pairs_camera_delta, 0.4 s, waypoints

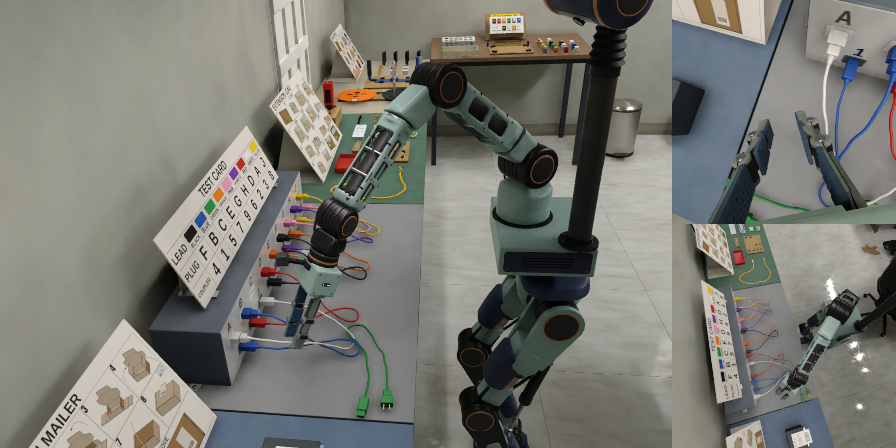R -89 239 1276, -32 89 31, -41 -43 81, 33. Base. Camera 968, -7 -87 -48

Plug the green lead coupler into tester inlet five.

position x=+87 y=+34 z=-24 rotation rx=-2.2 ry=-28.8 rz=-16.3 | base forward=+0 left=+0 turn_left=+0.0
